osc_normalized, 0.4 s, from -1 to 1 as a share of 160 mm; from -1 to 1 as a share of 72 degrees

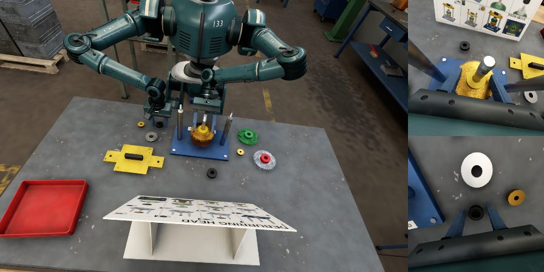R 346 -143 12, -1 0 -100, 0 -100 0, 49. L 419 58 104, 72 0 -69, 0 -100 0, 63. Base. Camera 949 25 713, -63 5 -78, -7 99 12

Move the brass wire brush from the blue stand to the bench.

[0.000, 0.000, 0.000, 0.000, 0.000, 0.000, 0.11, 0.001, 0.000, -0.002, 0.000, 0.000, 0.000, 0.47, 0.000, 0.000, 0.000]
